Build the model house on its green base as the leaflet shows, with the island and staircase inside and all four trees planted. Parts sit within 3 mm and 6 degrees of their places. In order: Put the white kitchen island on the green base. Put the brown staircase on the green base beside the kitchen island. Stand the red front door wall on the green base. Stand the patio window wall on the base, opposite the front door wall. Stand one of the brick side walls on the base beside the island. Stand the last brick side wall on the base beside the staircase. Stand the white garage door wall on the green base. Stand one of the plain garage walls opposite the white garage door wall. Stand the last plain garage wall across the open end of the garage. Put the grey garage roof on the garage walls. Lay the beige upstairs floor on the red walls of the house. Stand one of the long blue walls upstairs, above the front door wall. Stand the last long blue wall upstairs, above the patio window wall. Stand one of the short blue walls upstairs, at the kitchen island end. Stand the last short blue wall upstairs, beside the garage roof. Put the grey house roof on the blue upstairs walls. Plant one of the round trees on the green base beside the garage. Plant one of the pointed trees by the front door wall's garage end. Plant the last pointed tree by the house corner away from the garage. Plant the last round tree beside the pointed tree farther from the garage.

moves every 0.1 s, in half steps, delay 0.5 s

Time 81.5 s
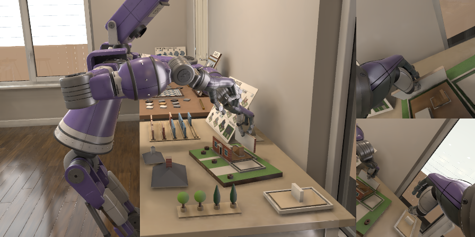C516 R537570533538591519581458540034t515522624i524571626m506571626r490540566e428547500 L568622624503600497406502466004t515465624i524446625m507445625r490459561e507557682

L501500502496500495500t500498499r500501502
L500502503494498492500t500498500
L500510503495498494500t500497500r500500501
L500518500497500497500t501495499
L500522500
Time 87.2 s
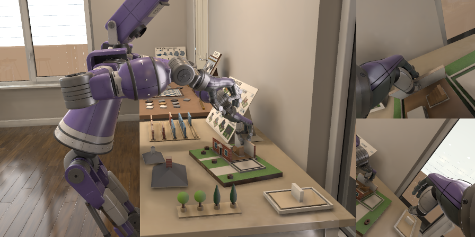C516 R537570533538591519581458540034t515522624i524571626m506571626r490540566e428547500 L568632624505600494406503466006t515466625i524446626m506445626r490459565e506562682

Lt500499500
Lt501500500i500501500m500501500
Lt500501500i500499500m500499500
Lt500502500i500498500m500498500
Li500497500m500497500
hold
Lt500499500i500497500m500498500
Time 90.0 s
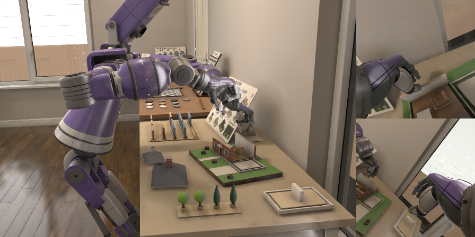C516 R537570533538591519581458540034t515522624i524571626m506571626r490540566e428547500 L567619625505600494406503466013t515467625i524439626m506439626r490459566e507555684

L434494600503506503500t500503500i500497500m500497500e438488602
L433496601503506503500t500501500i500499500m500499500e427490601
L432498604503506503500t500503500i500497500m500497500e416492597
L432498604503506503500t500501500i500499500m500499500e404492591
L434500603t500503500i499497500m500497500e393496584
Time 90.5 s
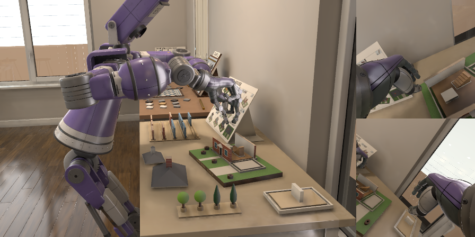C516 R537570533538590519581457540034t515522624i524571626m506571626r490540566e428547500 L553613647505600495405503470017t515469625i524437626m506437626r490459566e500550708

L434502603501504502500t500501500i499499500m500499500e381498576
L434504600503506503500t500502500i500498500m500498500
L436502599503506503500
L434504600501506502500
L434506600501506502500
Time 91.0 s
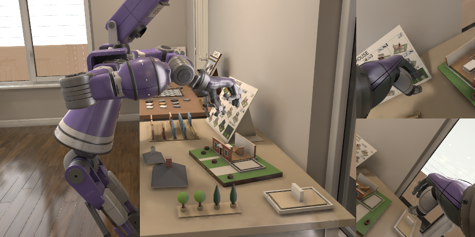C516 R537569533538590519581457539034t515522624i524571626m506571626r490540566e428547500 L534612675504600496403503475023t515472625i524434626m506434626r490459566e479547734

L435508601501506502500
L437508600501506502500
L435510601503506503500e372510483
L434514603503506503500e382508472
L437516597501506502500e404496470
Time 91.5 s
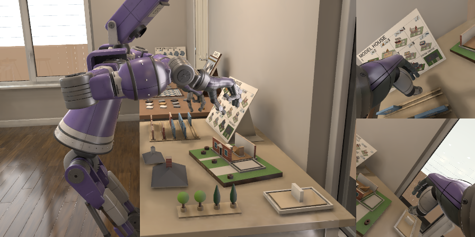C516 R537570533538590519581457540034t515522624i524571626m506571626r490540566e428547500 L514613705502600498402502481027t515474625i524432626m506432626r490459566e434549751

L434520600503504500500e422492468
L441524589503504500500e443488474
L452528575501504502500e466488484
L467530555501504502500
L481528531
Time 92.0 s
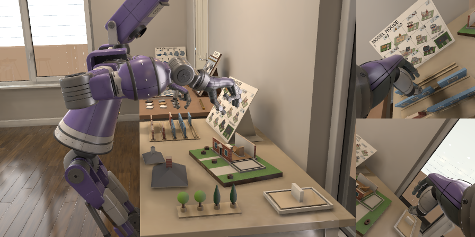C516 R537570533538591519581457540034t515522624i524571626m506571626r490540566e428547500 L498616729501600499401500486027t515474625i524432626m506432626r490459566e406551747

L489518514
L495508504
hold
hold
hold
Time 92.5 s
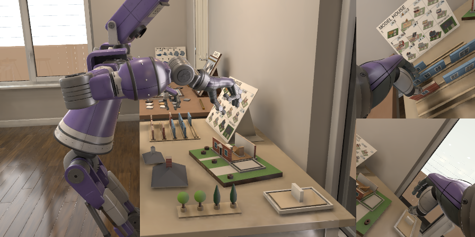C516 R537570533538591519581458540034t515522624i524571626m506571626r490540566e428547500 L485624750500600500400500490027t515474625i524432626m506432626r490459566e392548742

L500510500
L497524500
L497536500
L498540501
L498534501
L500522500
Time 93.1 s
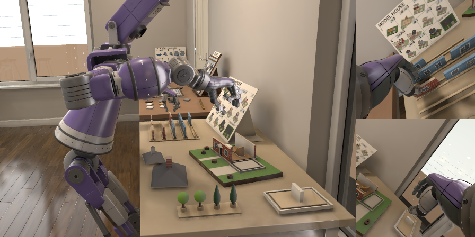C516 R537570533538591519581458540034t515522624i524571626m506571626r490540566e428547500 L484625750500600500401500490027t515474625i524432626m506432626r490459566e392548742

L500510500
hold
hold
Lt500495500i500505500m500504500
Lt500493500i500507500m500506500
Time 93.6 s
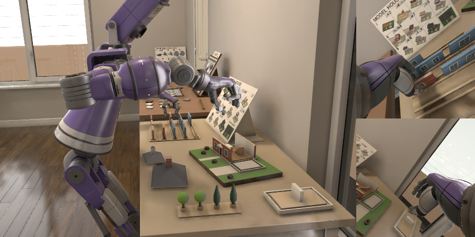C516 R537570533538591519581458540034t515522624i524571626m506571626r490540566e428547500 L484633750500600500400500490027t515474625i524432626m506432626r490459566e395549743

Li500507499
Lt500494499i500507499m500506499
Lt500494500i500506500m500506500
Lm500505500
Lt500496499i499502499m500502499
Lt501491497i499505498m500504498r500500498
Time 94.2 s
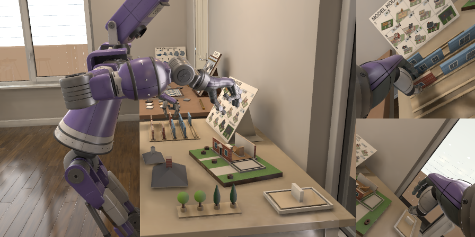C516 R537570533538591519581458540034t515522624i524571626m506571626r490540566e428547500 L484635750500600500400500490018t515469625i524437626m506436626r490459566e396549744

Lt501489496m500504498r500500497
Lt501492497
Lr500500497
Lr500500497
Lt501493498
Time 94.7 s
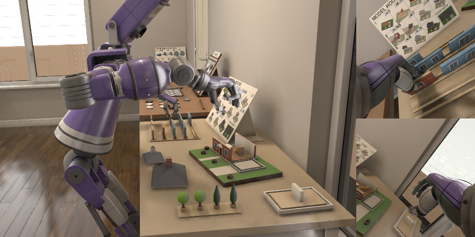C516 R537570533538591519581458540034t515522624i524571626m506571626r490540566e428547500 L484635750500600500400500490006t515464625i524443626m506442625r490459566e396549744

Lr500500497
L500492500
L500480500
L500454500r500499498e478496489
L499432498e469496484
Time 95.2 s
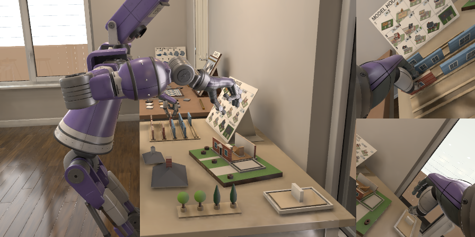C516 R537570533538591519581458540034t515522624i524571626m506571626r490540566e428547500 L484635750500600500401500490004t515462624i524443625m506443625r490459561e396549744

L499422498t500493498
L500426500r500499499
L500458500i499503499
L500486500
Lt501494498m500502499
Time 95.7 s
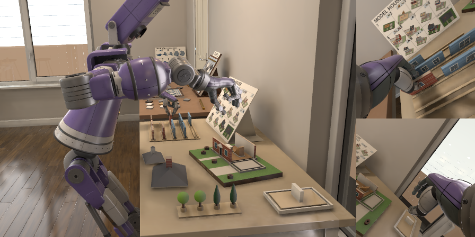C516 R537570533538591519581458540034t515522624i524571626m506571626r490540566e428548500 L484628750500600500401500490004t515463624i524444625m506443625r490459558e392548741

hold
Lr500500501
hold
hold
L514486479500504500500t501493498m499503499r500500499
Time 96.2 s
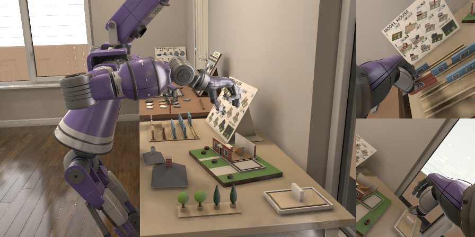C516 R537570533538591519581458540034t515522624i524571626m506571626r490540566e428547500 L484615750500600500400500490004t515463624i524444625m506443625r490458556e389546740

L526472453500510500500
L542468428502516499500r500499499e525504515
L551474410500520500500i499504499e542512523
L556478398499522498500
L558484396499522498500
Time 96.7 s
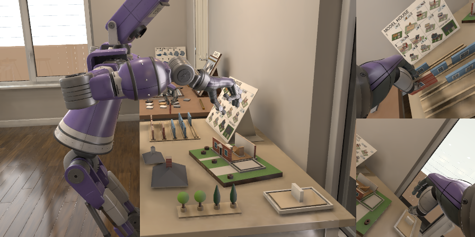C516 R537570533538591519581458540034t515522624i524571626m506571626r490540566e428547500 L484615750500600500400500490004t515463624i524444625m507443625r490458557e389546740

L559484395499522498500
L556488395499524498500
L556490395499524498500
L556490398499522498500t501494499i500503499r500501501
L558492396500522500500
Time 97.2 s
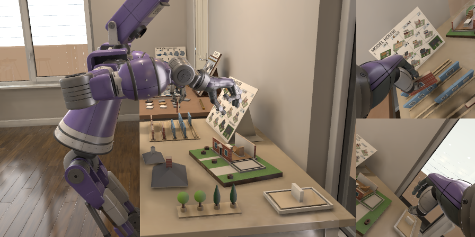C516 R537570533538591519581458540034t515522624i524571626m506571626r490540566e428548500 L497608728501600500400501507004t515463624i523444626m506443625r490457556e398547745

L558494396500522500500e627498495
L559494395499522498500t500495498i499502499m500502499e625496483
L558494396499524496500t500497498m500501499r500500501
L556500395499524498500t500498499i500501499r500501502
L557500399499522498500t500497499i500502499r500501503
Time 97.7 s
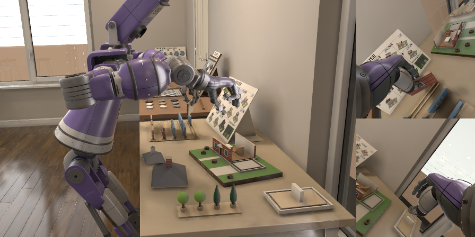C516 R537570533538591518581458540034t515522624i524571626m506571626r490540566e428548500 L514605696501600500405501530004t515463624i524444626m506443625r490457557e432549751

L558502396499522498500t501492498i500504499m500503499e608500443
L558506394499522498500t501489496i499505498m500505498r500499499e602500435
L556508395499522498500e593504427
L556510401497522497500t501490497r500499497e580508424
L549518411497520497500e567512427
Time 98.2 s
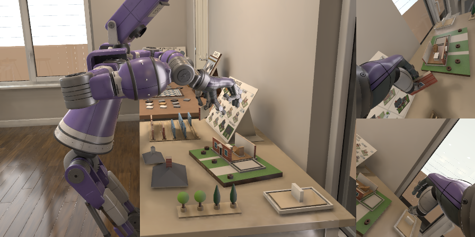C516 R537570533538591518582458540034t515522624i524571626m506571626r490540566e428547500 L529604671502600499412502548005t515464624i524443625m506443625r490458558e459549746

L542524428499516498500t501490497i499506499m500505498
L530526448499512498500
L517526471
L508518488499502498500t501492497i499504498r500499499
Lt501493498m500504498
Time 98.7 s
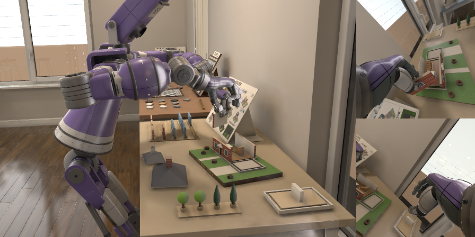C516 R537570533538591518582458540034t515522624i524571626m506571626r490540566e428547500 L545607640502600498426503567004t515462624i524444625m506443625r490457557e490550723

Lt501494499i499503499m500503499
hold
Lt501493498r500501501
Lt501495498i499503499
Lt501496499i500502499m499502499r500501502
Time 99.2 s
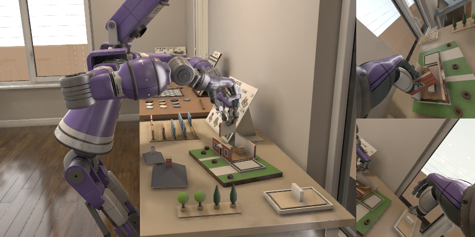C516 R537570533538591519581458540034t515522624i524571626m506571626r490540566e428547500 L550612632502600497430504571004t515463624i524444625m506443625r490457556e495554716

Lt500498499i500501499r500501502
L500502500m500501499r500501503
L500510500t500496499
L501518502502498499500t501494498i499503499m500502499
L500522503t501491498i499504499m500504499r500500499
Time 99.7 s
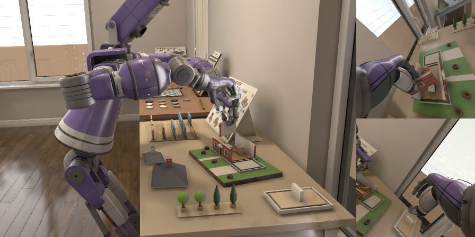C516 R537570533538591519581458540034t515522624i524571626m506571626r490540566e428547500 L550612632503600497430504571005t515463624i524444625m506443625r490457557e495554716

L498522501501500502500r500499498
L496518508501514502500i499505498m500504498r500499497
L494512515500528500500
L495508519500534500500t501495498i499503499m499503499
L497508518500536500500
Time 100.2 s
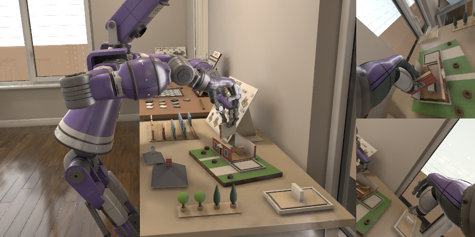C516 R537570533538591519581458540034t515522624i524571626m506571626r490540566e428547500 L550615633503600497429504570004t515463624i524443625m506443625r490458559e495555716

L497508513500528500500t500496499i500502500r500500501e498502504
L496512511500522500500m500502499r500501502e498504501
L498514510500520500500t500495499i500503499
L499514508500516500500
L497522505501510502500t500497499i499502500r500500501
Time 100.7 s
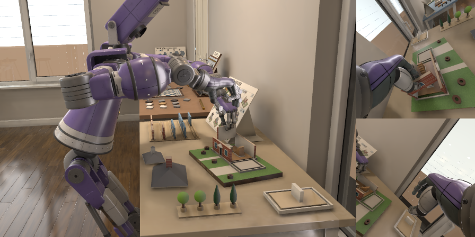C516 R537570533538591519581458540034t515522624i524571626m506571626r490540566e428547500 L549618636502600498445503583004t515463624i524444625m506443625r490457557e494556717

L498526501i499501500m500501500r500500502
L500530500t500498499r500501503
L500530500i500501499
L500524500r500501502
L500516500r500500502
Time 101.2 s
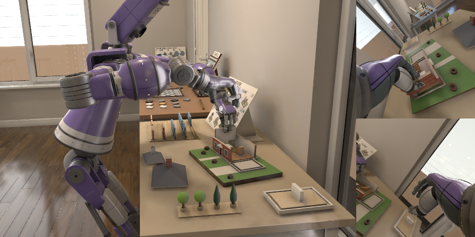C516 R537570533538591519581458540034t515522624i524571626m506571626r490540566e428547500 L548622639501600497462503592005t515463625i524444625m506443625r490458558e493559718

L500512500t501496499i500502500m500502499r500500501
L500512500t501494499r500499499
L500508500i499503499m500503498r500499498
Lm500503499r500499498
Lt500496499m500502499
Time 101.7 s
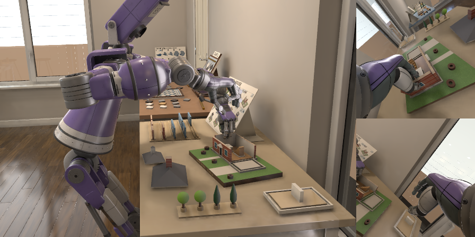C516 R537570533538591519581458540034t515522624i524571626m506571626r490540566e428547500 L548629639501600497463503593005t515464624i524444625m506443625r490460562e493563716

Lt500497499i500501500
Lt500498499r500501501
Lm500501500r500501502
hold
Lr500500502
Lr500500501
Lt500499500i500501500m500501500r500500499
Lt500501500i500499500m500499500r500500499
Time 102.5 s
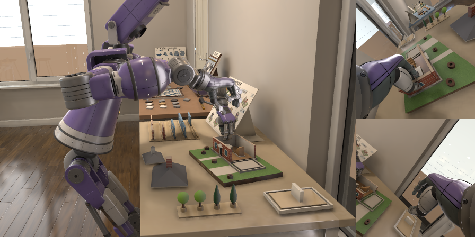C516 R537570533538591519581458540034t515522624i524571626m506571626r490540566e428547500 L548631639501600497463503593005t515464624i524444626m506443625r490459562e493564716

Lt500502500i500498500
Lm500498500
hold
Lt500502500i500497500m500498500r500500501
Lr500500502
Lr500501503
hold
L500498500r500500502
L500486500
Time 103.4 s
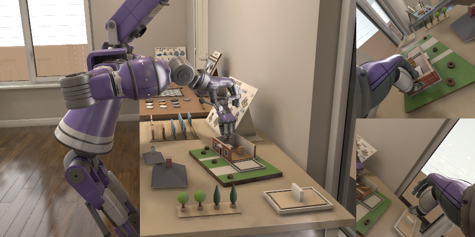C516 R537570533538591519581458540034t515522624i524571626m506571626r490540566e428547500 L548631639501600498463503593009t515466624i524442626m506441626r490459562e493564716

L500470500
L500450500e502468509
L500436500e500462510
L500452500e501474507
L500476500e500488503
L500496500e500498500
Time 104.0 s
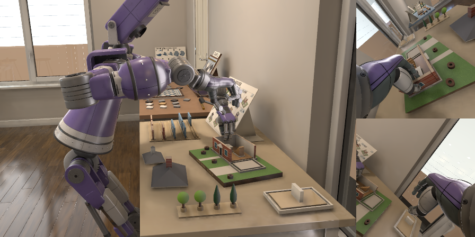C516 R537570533538591519581458540034t515522624i524571626m506571626r490540566e428547500 L548630639501600498463503593013t514467624i524439626m506439626r490460566e493564716

Le500498500
hold
hold
hold
hold
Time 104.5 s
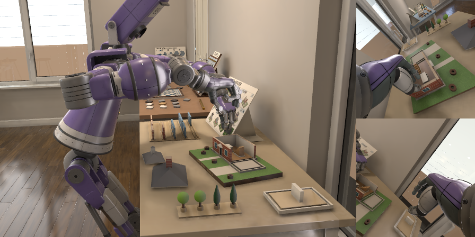C516 R537570533538591519581458540034t515522624i524571626m506571626r490540566e428547500 L548619639501600498463503593013t514467624i524439626m506439626r490460566e493557718

Le502490499
Le504470499
Le508454494
Le510450490
Le508450488
Le509456485
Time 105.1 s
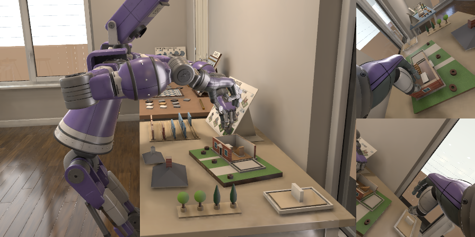C516 R537570533538591519581458540034t515522624i524571626m506571626r490540566e428547500 L548618639501600497463503593013t514467624i524439626m506439626r490460566e493557718

Le506464488
hold
hold
hold
L478498518500516500500t501501500i500499500m500498500
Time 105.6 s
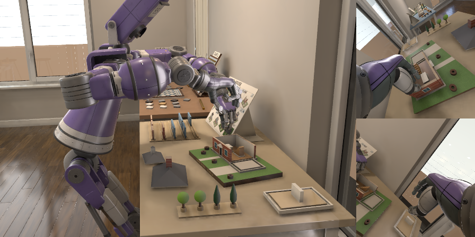C516 R537570533538591519581458540034t515522624i524571626m506571626r490540566e428547500 L548619639501600497463503593013t514467624i524439626m506439626r490460566e496544715

L455494539500534500500t501502500i500498500
L434494559500550500500t500503500i500497500m500497500e460524556
L417494570501560502500t500502500i500498500e454520558
L412492572501564502500t500504500i500497500m500497500e453516553
L413494573501566502500t500502500i500499500e456510544
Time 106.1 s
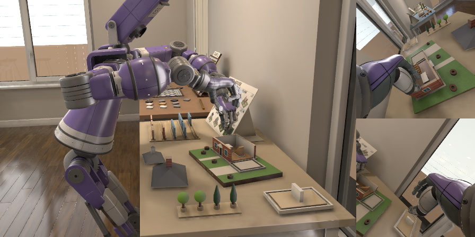C516 R537570533538591519581458540034t515522624i524571626m506571626r490540566e428547500 L548618639501600498464503593013t514467624i524439626m506439626r490460566e495543716

L413494573501566502500t500504500i500496500m500496500e459504538
L411498575501566502500t500502500i500498500m500498500e459502536
L411500575503564503500t500503500i500497500m500498500e461500532
L411498575503566500500e459496528
L411502575503566500500t500501500e457498527
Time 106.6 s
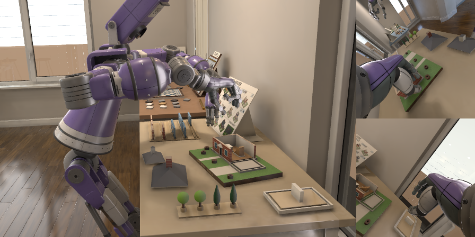C516 R537570533538591519581458540034t515522624i524571626m506571626r490540566e428548500 L530617654500600498508502600019t515470624i524436626m506436626r490460566e485547729

L411504578503566500500e455498527
L411510578504566502500e453502525
L413512573503566500500e451502525
L422520566501558502500
L433526557501550502500
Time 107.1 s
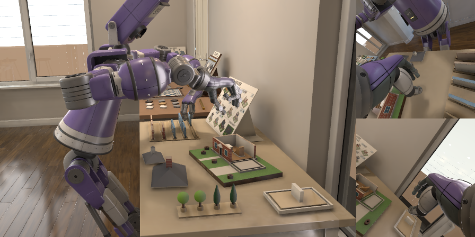C516 R537569533538590519581457539034t515522624i524571626m506571626r490540566e428547500 L503616676501600499569501573027t515475624i524432626m506432626r490460566e471547740

L453530541503536500500
L475530523503520500500
L488520510
hold
hold
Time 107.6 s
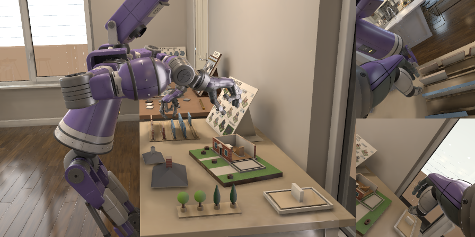C516 R537570533538591519581458540034t515522624i524571626m506571626r490540566e428547500 L482619693501600499596500528028t515475624i524432626m506432626r490460566e459548746

L500500500500502500500
hold
hold
hold
L502512499
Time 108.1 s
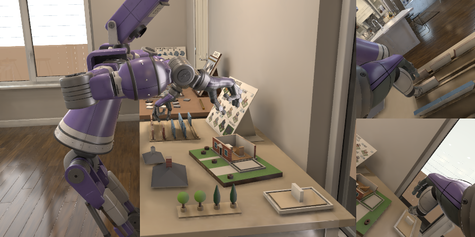C516 R537570533538591519581458540034t515522624i524571626m506571626r490540566e428547500 L475625699500600500599500511028t515475624i524432626m506432626r490460566e455550747

L502526499
L502536499
L500540500
L500532500500502500500
L500522500
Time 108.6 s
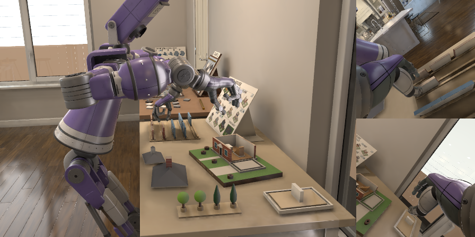C516 R537570533538591519581458540034t515522624i524571626m506571626r490540566e428547500 L475625699500600500600499510028t515475624i524432626m506432626r490460566e455550747

L500510500
hold
L500500500
Lt500495500i500507500m500506500
hold
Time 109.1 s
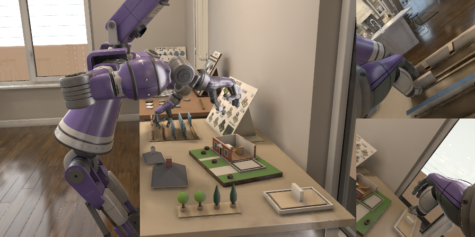C516 R537570533538591519581458540034t515522624i524571626m506571626r490540566e428547500 L476634699500600500600500509028t515475624i524432626m506432626r490460566e458553746

Lt500495500i500507500m500506500
Lt500496500i500507499m500506499
Lt500496500m500506499
Lt500496500m500504500
Lt500495500
Lt500498500
